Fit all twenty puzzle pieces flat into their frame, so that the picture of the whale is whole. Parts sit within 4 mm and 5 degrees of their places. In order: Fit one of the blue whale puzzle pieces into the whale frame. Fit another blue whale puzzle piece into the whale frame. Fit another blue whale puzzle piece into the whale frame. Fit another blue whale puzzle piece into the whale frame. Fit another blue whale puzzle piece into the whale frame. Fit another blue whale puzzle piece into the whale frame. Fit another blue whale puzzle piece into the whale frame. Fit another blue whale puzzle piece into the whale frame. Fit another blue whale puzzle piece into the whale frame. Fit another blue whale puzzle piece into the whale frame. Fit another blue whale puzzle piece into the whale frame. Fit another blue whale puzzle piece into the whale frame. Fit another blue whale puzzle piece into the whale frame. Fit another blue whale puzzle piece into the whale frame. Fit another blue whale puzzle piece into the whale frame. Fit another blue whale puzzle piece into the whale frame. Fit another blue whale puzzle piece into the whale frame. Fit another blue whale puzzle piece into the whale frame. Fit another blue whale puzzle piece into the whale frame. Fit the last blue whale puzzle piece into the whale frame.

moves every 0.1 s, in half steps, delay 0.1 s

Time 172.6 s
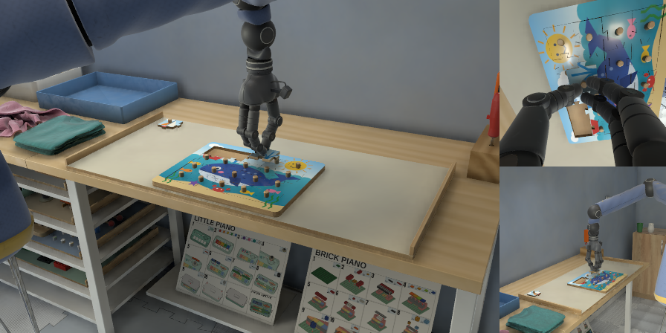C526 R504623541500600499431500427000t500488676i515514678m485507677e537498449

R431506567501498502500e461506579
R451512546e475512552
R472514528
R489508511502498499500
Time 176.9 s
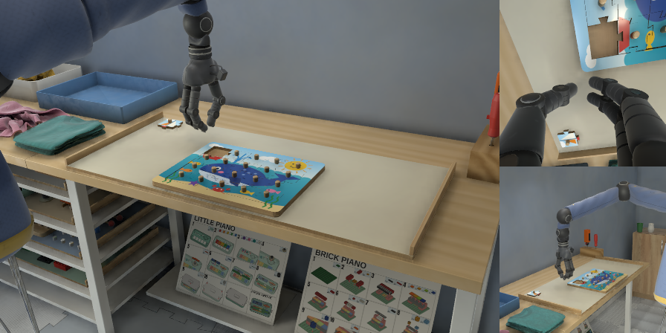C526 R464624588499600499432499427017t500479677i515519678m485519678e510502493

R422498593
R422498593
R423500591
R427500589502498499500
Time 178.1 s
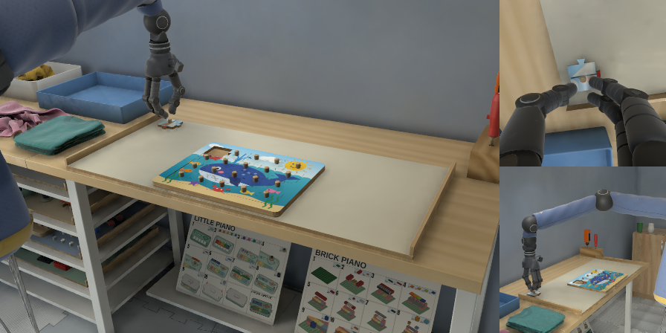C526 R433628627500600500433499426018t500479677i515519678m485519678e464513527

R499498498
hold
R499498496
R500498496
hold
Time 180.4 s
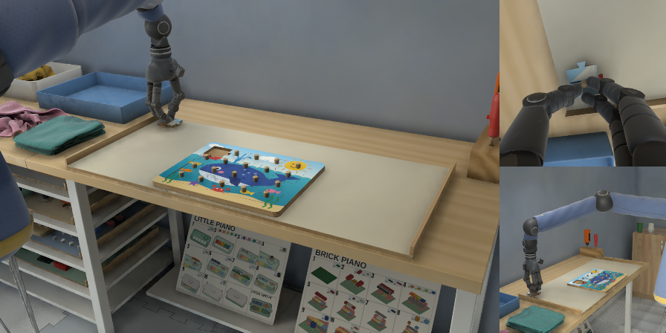C526 R433632627500600500433500426001t500488676i515515678m485509677e464514527

R538458441
R557474419
R563488406
R568494402
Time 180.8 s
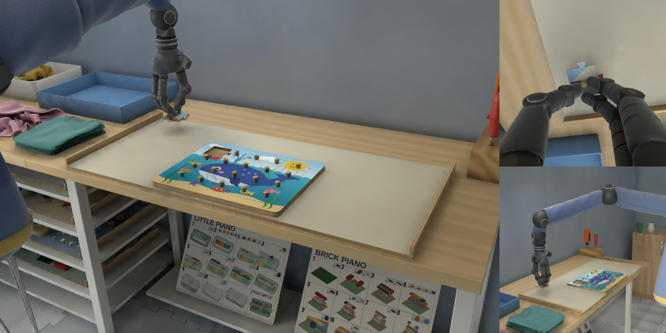C526 R442623614500600501433501426001t500488676i515515678m485509677e479506518

R565496401e594486431
R565498399e588488428
R565498399497502499500e583492426
R565498401e580494423
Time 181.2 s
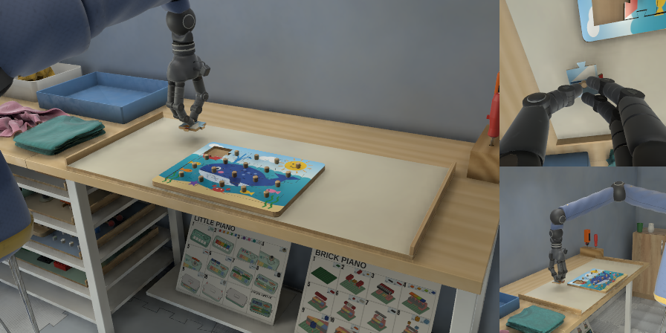C526 R457623592500600501432501426001t500488676i515515678m485509677e501502502

R565500405e574498423
R558502414e564498427
R548508424498500501500e551502438
R532512448
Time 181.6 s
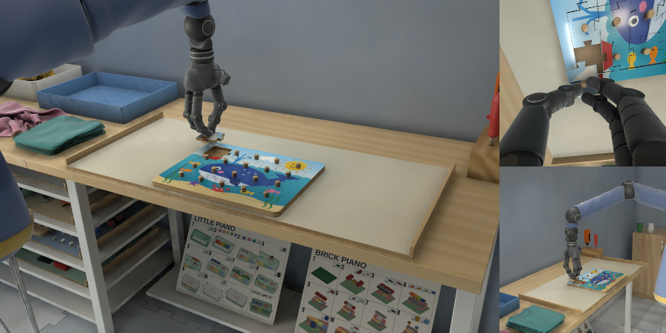C526 R470623572500600501432501427001t500488676i515515678m485509677e517501484

R517516470
R506510487i500494498
hold
R498496501
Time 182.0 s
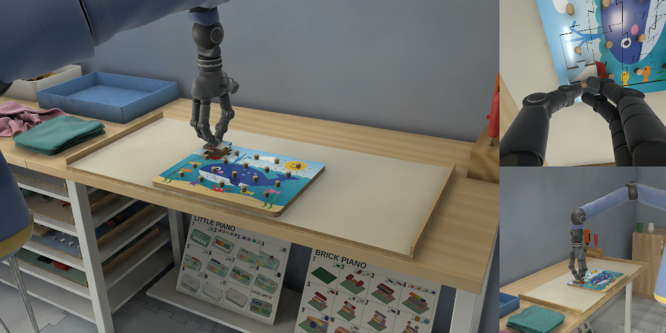C526 R474626566500600500432500427001t500488676i515515678m485509677e522502477

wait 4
R496496501
hold
hold
hold
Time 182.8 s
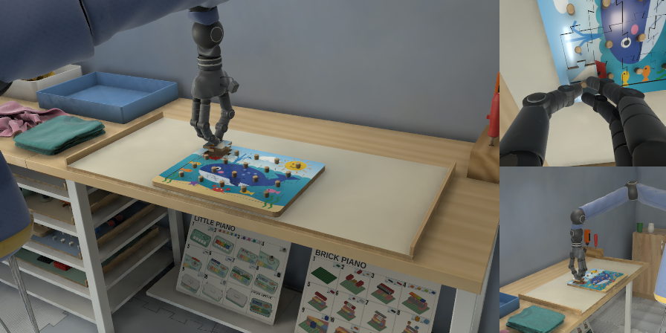C526 R474626566500600500432500427001t500488676i515514678m485509677e522502478

R498500501500502500500
R498504501
R498508501500504500500
R498510501500504500500
R498508501500504500500
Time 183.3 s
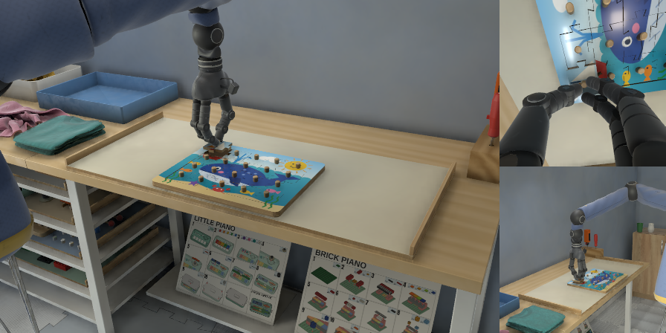C526 R474627567500600500431500428001t500488676i515514678m485509677e522503478

R497508499
R497508499
R497506499
R497504499
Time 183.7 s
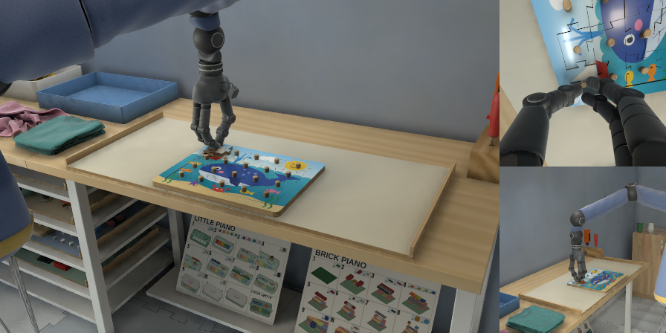C526 R474630567500600500429500429001t500488676i515514678m485509677e522505478

R497506499
R498506501
R498506501
R498504501
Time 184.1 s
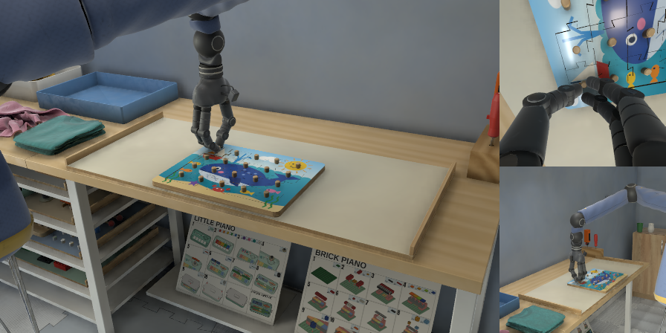C526 R474632567500600500429500429001t500488676i515514678m485509677e522506479

hold
hold
Rt500498500i500502500m500502500
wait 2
Ri500502500m500502500
R497500499t500498499m500503500
Rt500498500i500502501
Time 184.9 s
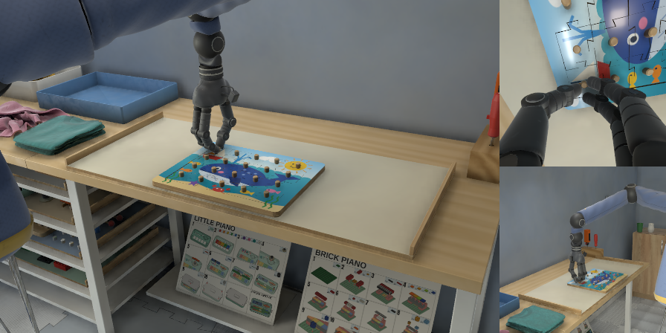C526 R474632567500600500429500429004t500487676i515516678m485510677e522506479

hold
Rt500496501i500500501m500504501
hold
Rt500496501
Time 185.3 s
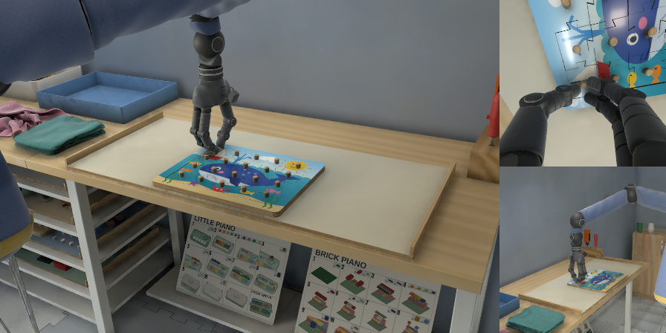C526 R474632567500600500429500429007t500485676i515516678m485513677e522506479

Rt500496501
Ri500502501
R498496501
R498476501t500499500i500501500
R499450498t500501500
R501420487t500494500i500507500m500508500e504452477
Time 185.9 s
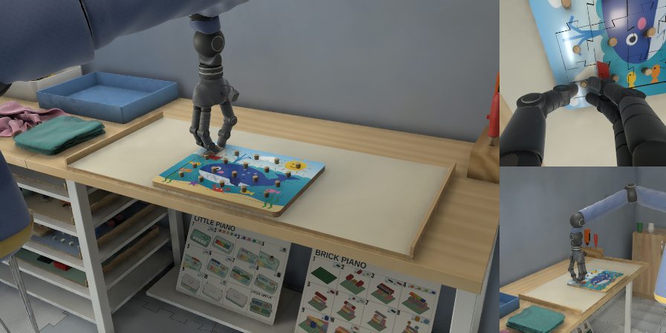C526 R474632567500600500429500429013t500481676i515516678m485516678e522505479

R507402474t500485500i500516500m500517500e507436463
R517388455t500476500i500524500m500524500
R526386439t500473500i500528500m500528500
R531392424t500472500i500529500m500528500
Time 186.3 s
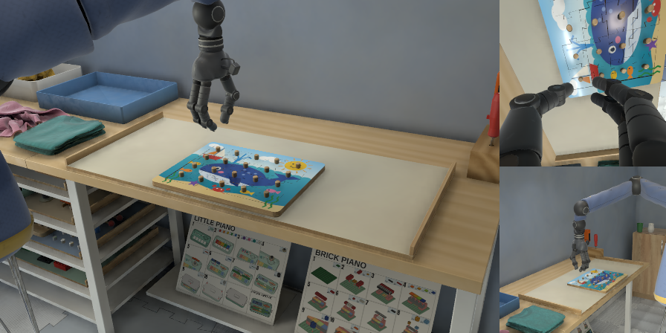C526 R476611561500600501429501429039t500469677i515529678m485530678e525492469

R536402414t500480500m500521500
R539412406e530452397
R542420401e528458391
R542432401e526470392
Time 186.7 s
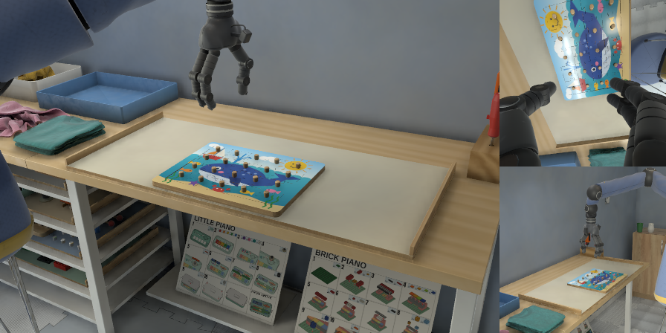C526 R484590543500600501429501429093t500441677i515557678m485557678e531480448

R538444409e520478400
R530460431i500501500e507470423
R517474455e494464451
R505486479e493474477
